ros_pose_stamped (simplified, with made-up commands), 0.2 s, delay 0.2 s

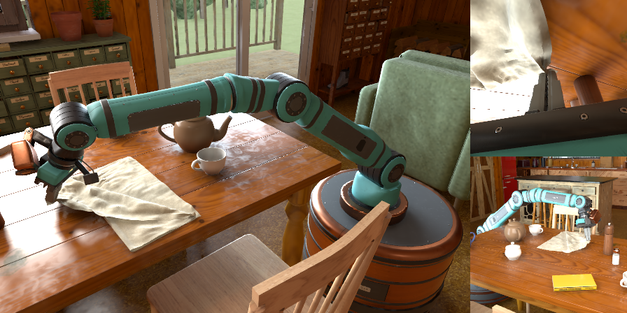R 1177 94 817, 42 -22 -88, 49 87 1, 2. Camera 979 909 1331, -29 -82 -49, -94 33 0
pose: {position: {x: 1.1765, y: 0.0940, z: 0.8174}, orientation: {x: 0.245, y: 0.938, z: -0.056, w: 0.238}}
gripper: {position: 0.0016}

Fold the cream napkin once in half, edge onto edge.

pose: {position: {x: 1.1386, y: 0.0492, z: 0.8671}, orientation: {x: 0.275, y: 0.944, z: -0.024, w: 0.182}}
gripper: {position: 0.0013}
